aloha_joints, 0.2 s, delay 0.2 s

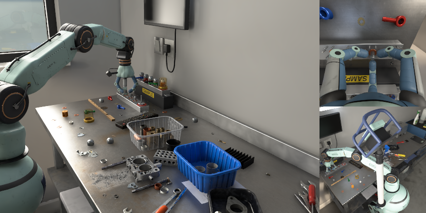R joints -33 52 47 -5 72 -25, 552 363 38, 1 1 -100, 51 86 1, 23, tips 0 -20 132, 17 9 132, -17 9 133. Torso joints 237. Base. Camera -69 -972 488, 49 80 -34, 85 -52 1
[-0.573, 0.908, 0.820, -0.095, 1.260, -0.444, 0.16, 0.000, -0.020, 0.132, 0.017, 0.009, 0.132, -0.017, 0.009, 0.133, 0.237, 0.000, 0.000, 0.000]

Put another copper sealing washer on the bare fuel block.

[-0.580, 0.846, 0.849, -0.096, 1.293, -0.424, 0.23, 0.000, -0.024, 0.132, 0.021, 0.012, 0.132, -0.021, 0.012, 0.132, 0.237, 0.000, 0.000, 0.000]
